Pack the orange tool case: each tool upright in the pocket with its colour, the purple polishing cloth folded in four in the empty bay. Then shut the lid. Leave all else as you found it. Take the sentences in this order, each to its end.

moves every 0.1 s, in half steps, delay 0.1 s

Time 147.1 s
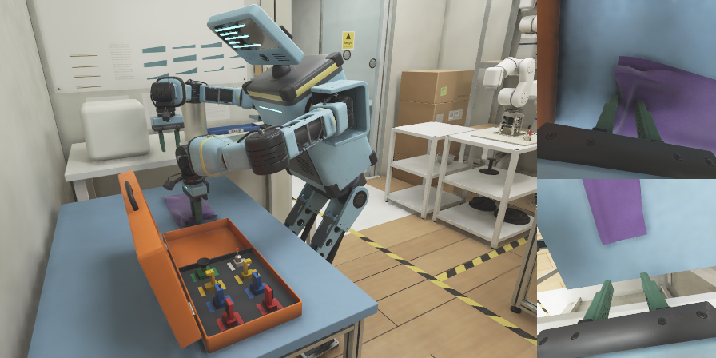C520 R404580559500600500413500451044e412534635 L438623495499600501450499587025e497554446

L497510508498500499490
L497510508498500499491
L497510508498500499493
L498510506501500498495
hold
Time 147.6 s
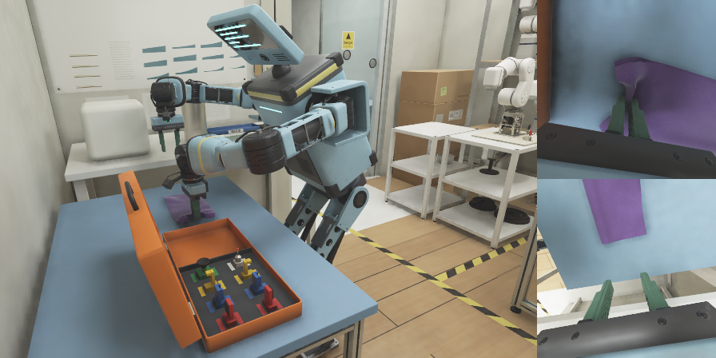C520 R404580559500600500413500451044e412534635 L437623496500600500450500587006e496554448

hold
hold
L499490490
L500466478498502499500
L498436467
L500418460500504500500e520454477
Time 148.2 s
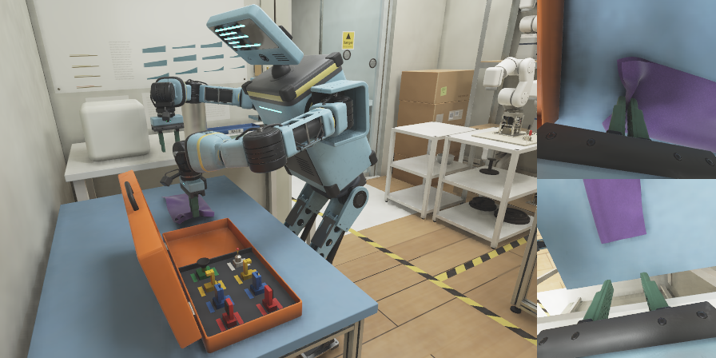C520 R404580559501600500413500451044e412534635 L437618494500600500451500587006e496553447

L501410455500504500500e523448477
L503412452498504499500e523452479
L509420443498504499500e530460477
L516432432e540466471
L528452420501502498500e554480466
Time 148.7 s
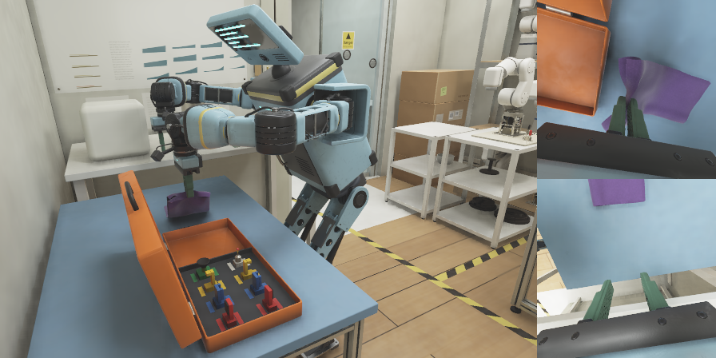C520 R404580559501600500413500451044e412534635 L438595480500600499454500589006e503540441

L538470413e562488464
L543488409e566496465
L545498410e566500469
L548502409e569502471
L547500411
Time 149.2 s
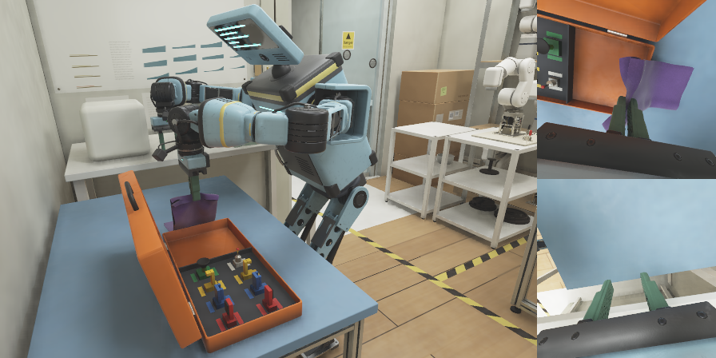C520 R404580559500600500413500451044e412534635 L449590456500600500454500589006e520538431

L544504414
L541502417
L540506421
L541508424
L539508425e540498493
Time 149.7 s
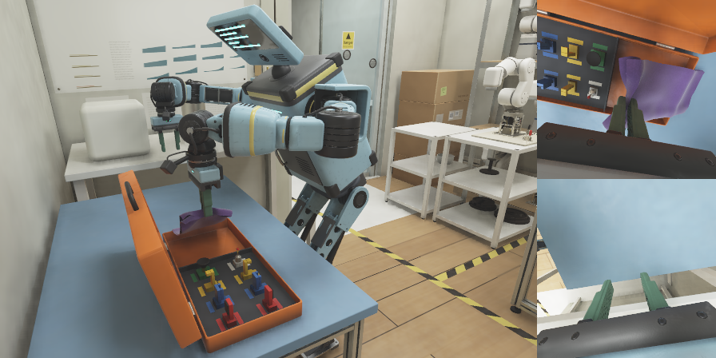C520 R404580559500600500413500451044e412534635 L460591433500600500454500589006e536539426

L537506429
L530504440
L521506457
L511504476
hold
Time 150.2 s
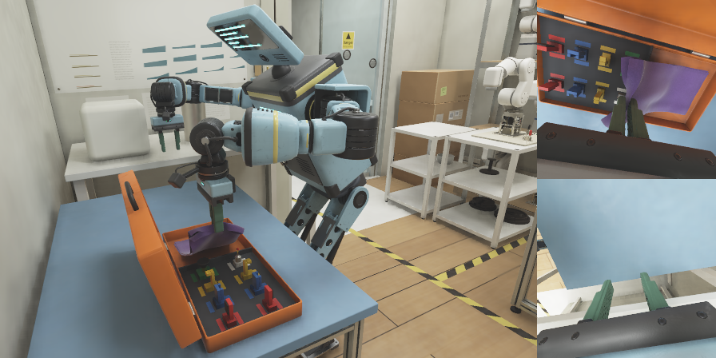C520 R404580559500600500413500451044e412534635 L468592418500600500454500589006e545540425

hold
hold
hold
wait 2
L498500503498500499500
L491500518492500497500
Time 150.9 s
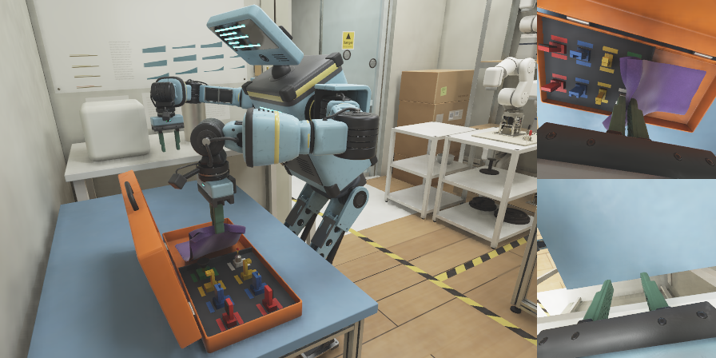C520 R404580559500600500413500451044e412534635 L469593417501600500454501589006e545540425

L480504537486500493500
L472508558476500489500
L464514570469500485500e429490513
L464518565468500484500
L471524555468500484500
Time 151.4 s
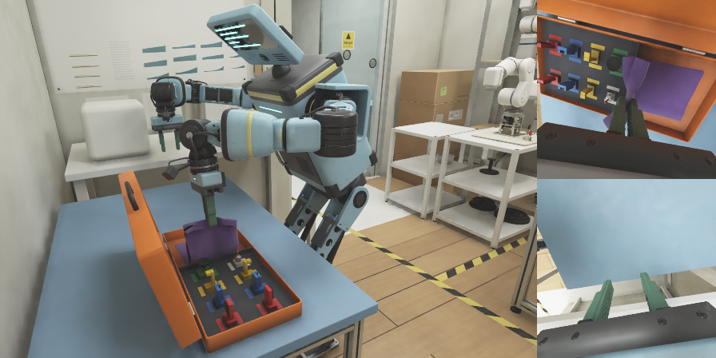C520 R404580559500600500413500451044e412534635 L462595431510597480455522587006e535539427

L477532550468500484500
L475532548468500484490
L476534544468500484500e409496543
L478538541470500483500e412482550
L481540536473500487500e420488553
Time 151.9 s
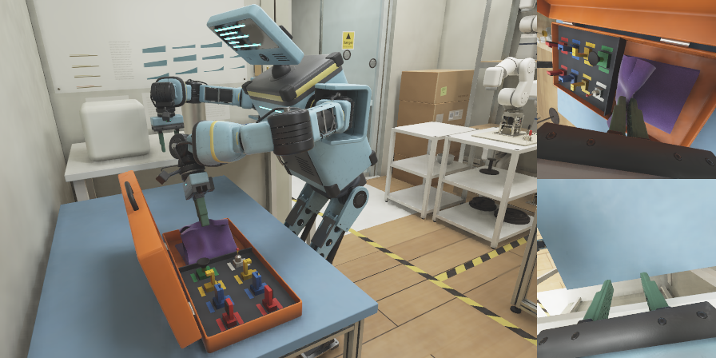C520 R404580559501600500413500451044e412534635 L455604444524584452461554575005e512539435

L484540532474500488500e425498556
L488538526479500488500e437502552
L490528519486500493508
L490522515500500500500
L494520513514500507510
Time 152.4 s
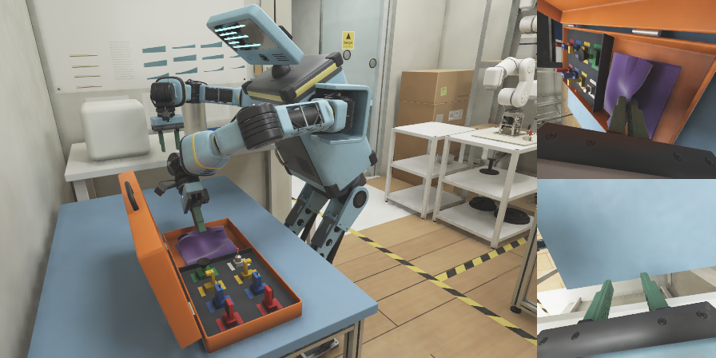C520 R404580559500600500413500451044e412534635 L451613451531572438467570564006e494539449

L496514509521500512500
L497510508521500512500
L493506510526500512500
L493506514529500514500
L492506516529500514500
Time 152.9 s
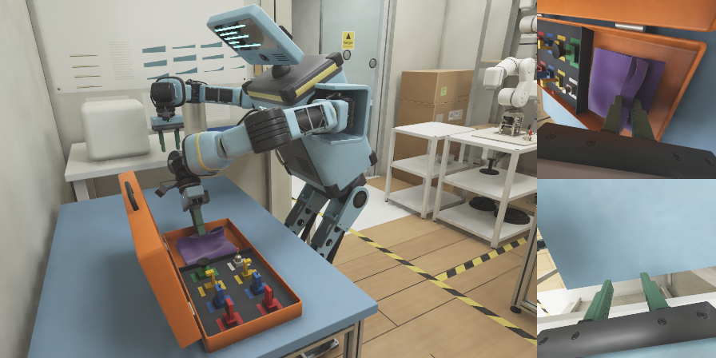C520 R404580559500600500413500451044e412534635 L450616454524586454461552576016e498540444

L491506518528500516503e529500478
L491502518528500516500
L491496518529500514500
L495478511524500511500
L498456503516502508500
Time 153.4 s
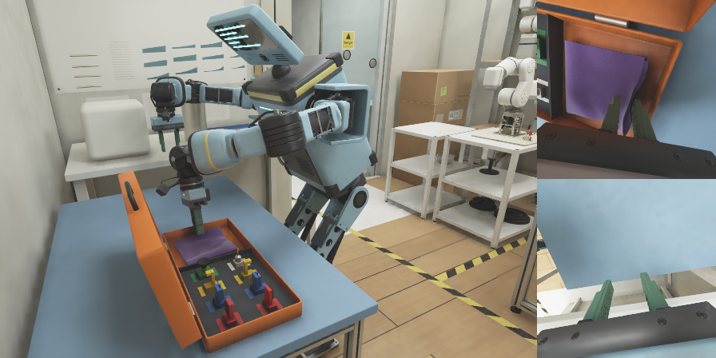C520 R404580559500600500413500451044e412534635 L447616458511597478455525586019e507541438

L502442497512510508500
L507442490510518507500
L510452485505526503500e534474484
L509462482500534500503e523476491
L510468481497536501500
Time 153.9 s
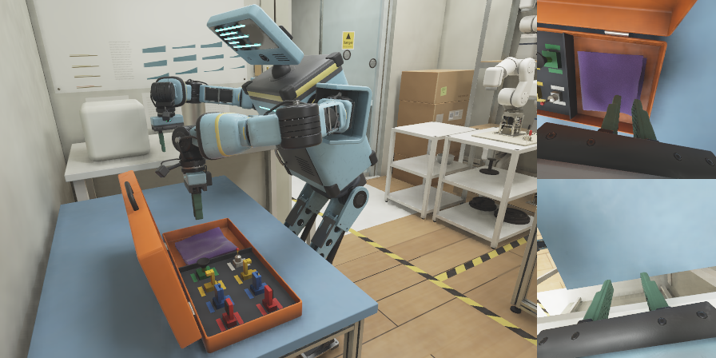C520 R404580559500600500413500451044e412534635 L449602456503599485469515594019e516536433

L512468479497536501500
L513468480497538501500
L513468480496538499500
L512470479496536499500
L512470479497536501503
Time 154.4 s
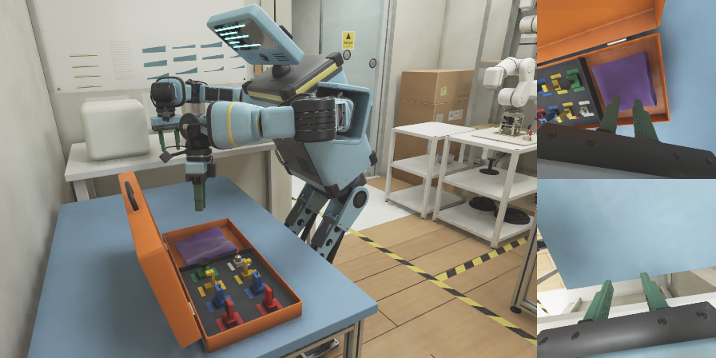C520 R404580559500600500413500451044e412534635 L452593451497598482503518598022e524532430

L513468477497536501500
L512468479497536501500e532486492
L512468482497536501500e532486495
L513470480497536501503e532486495
L513470480497536501500e533496493
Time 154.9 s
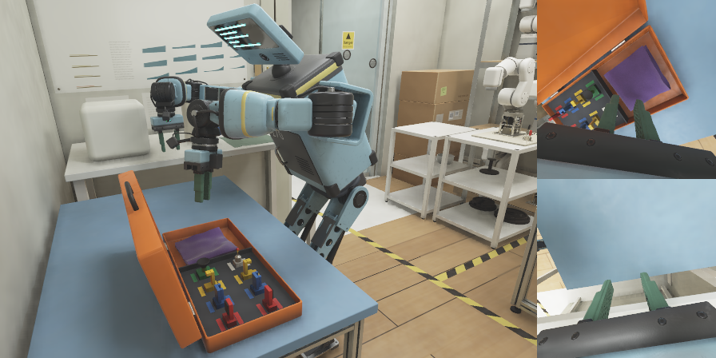C520 R404580559501600500413500451044e412533635 L455585445490598482536521591028e532529428

L510466481496538502500e532494495
L510470481497538501500
L510470481497536501500
L509470479497536501500
L506470480497536501504
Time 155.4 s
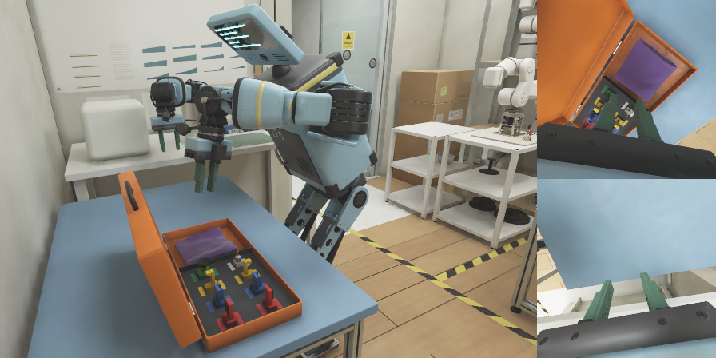C520 R404580559500600500413500451044e412534635 L458576440483597484565523573028e541528427

L503472478497536501500
L499472476496536502500
L495470471495532504500
L486464462493526507505
L467458445490514515500
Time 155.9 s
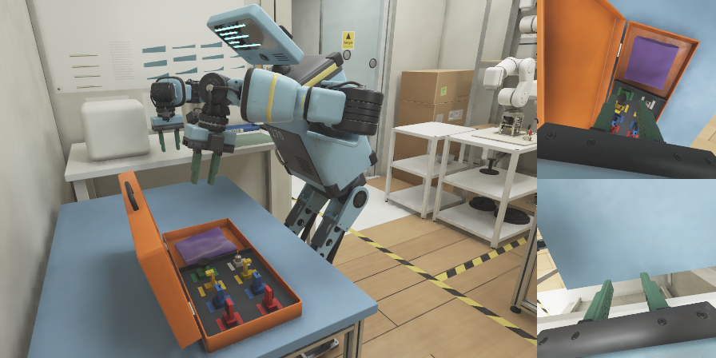C520 R404580559500600500413500451044e412534635 L458568433476596487584527548037e546528426

L449454428488504521504e491486503
L436456422488500521500
L431460423488500521503
L430464425488500521500
L435466428488500521500
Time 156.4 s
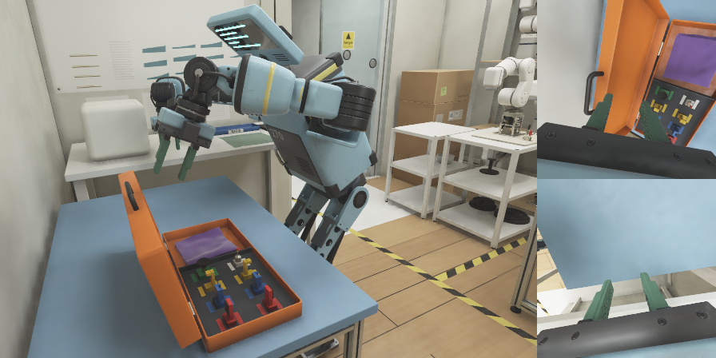C520 R404580559500600500413500451044e412534635 L443557413459589479579546540044e542525427

L448472444491500518500
L463480461494498513500
L480488480497498508500
L494496494498500503500
hold
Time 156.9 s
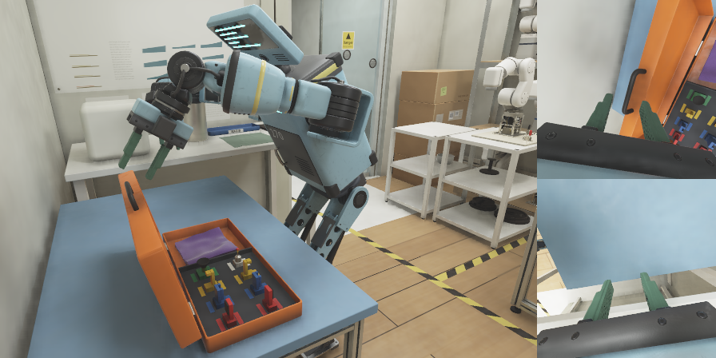C520 R404580559500600500413500451044e412534635 L433551402449582474573557538044e535525428

L500502500
hold
hold
hold
Le502494501
hold
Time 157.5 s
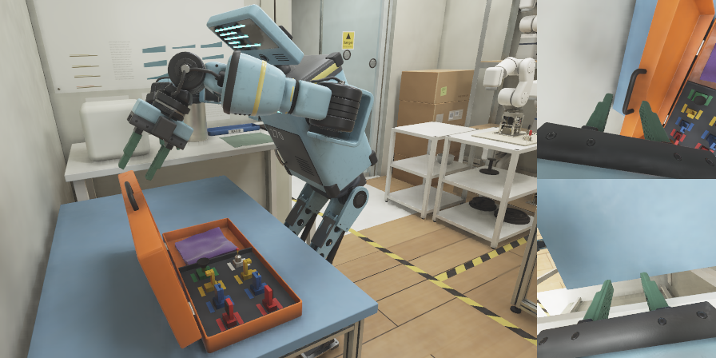C520 R404580559500600500413500451044e412534635 L433551402449582474573558537044e535525428

L499500502
hold
hold
L493516496500500500493
L486530493500498500488
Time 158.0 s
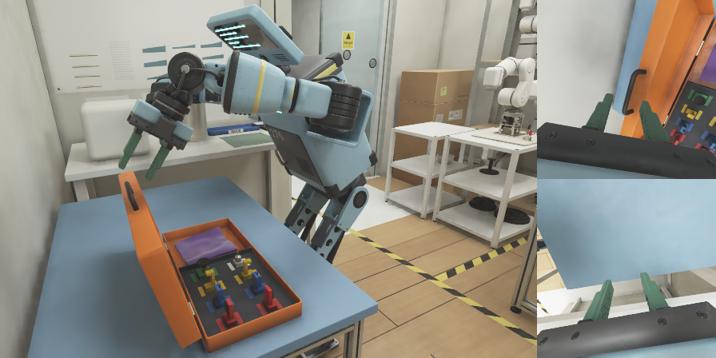C520 R404580559500600500413500451044e412534635 L432552402449582474573558537044e535525428

L482536491
L482534491500500500496
L485530490
L486524493
L491514496
